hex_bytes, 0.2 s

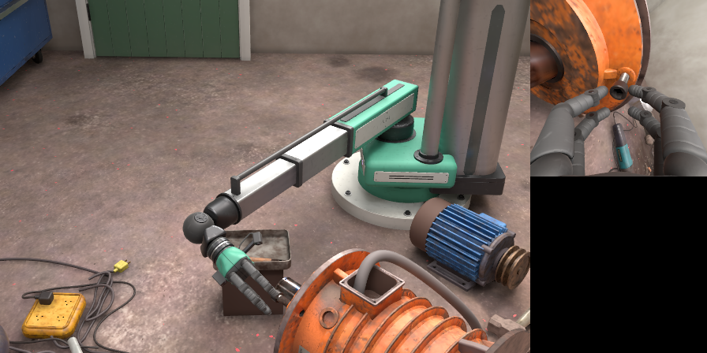R 2 912 1012, 66 28 -70, -24 -80 -55, 28, tips 18 -22 146, 18 22 146, -18 22 146, -18 -21 146. Camera 1184, 0 51 86, 100 1 0

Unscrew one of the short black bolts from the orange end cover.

8147AB7FE8217D3D11C6E800800800800800800800800800800800800
